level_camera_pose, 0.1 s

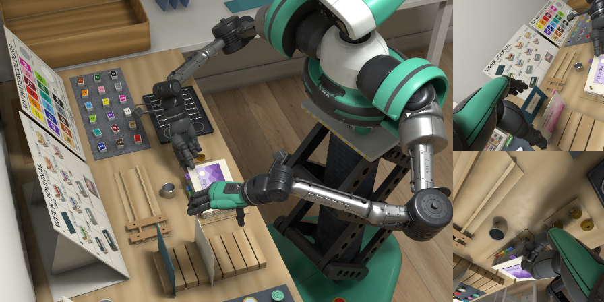R -85 1491 1461, 45 29 -85, -6 95 29, 3, tips 15 39 124, 24 57 125, 6 58 125, -10 43 56, -22 42 51. L -10 1347 1167, -21 98 8, 93 22 -29, 96, tips 15 12 123, 21 -106 124, 4 -106 125, -13 -107 122, -28 -104 102. Base. Camera 1553, 1 70 71, 100 -1 0
R479873615545529415494595529003t500500500i500500500m500500500r500500500l500500500 L498837542479598508593522471096t500500500i500500500m500500500r500500500l500500500 B500500500

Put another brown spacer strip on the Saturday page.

R479874616544536418492593536013t500493500i500504500m500504500r500499504l500499503
